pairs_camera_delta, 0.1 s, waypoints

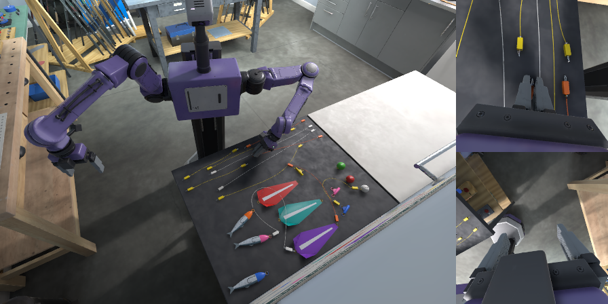R -514 65 767, -1 59 81, -99 11 -9, 94. L 147 7 1123, -55 64 53, -35 -76 55, 11. Base. Camera 934, 1 -59 -81

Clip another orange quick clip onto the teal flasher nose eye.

R: position x=-1 y=+0 z=+0 | L: position x=+1 y=-9 z=-16 rotation rx=+0.3 ry=+0.5 rz=+0.7 grip=-11 | base forward=+0 left=+0 turn_left=+0.0
